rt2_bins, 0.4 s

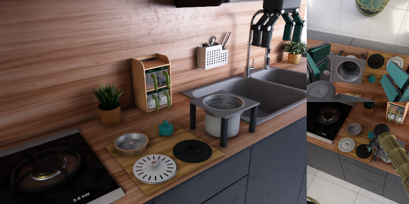R 634 -47 378, 0 0 -100, 0 100 0, 112. Camera 176 555 507, 84 -38 -39, -44 -90 -6

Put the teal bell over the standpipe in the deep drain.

0 126 205 128 128 128 158 0
